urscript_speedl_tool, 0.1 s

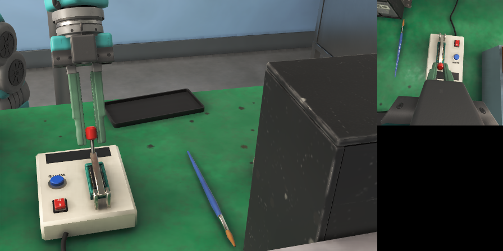R -119 410 640, 13 87 -48, -96 0 -27, 15. Camera 1269, 2 52 85, 100 -4 0

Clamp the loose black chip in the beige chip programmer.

speedl(in_tool([0.009, 0.000, -0.010, 0.00, 0.00, 0.00]), a=5)
rq_move(169)
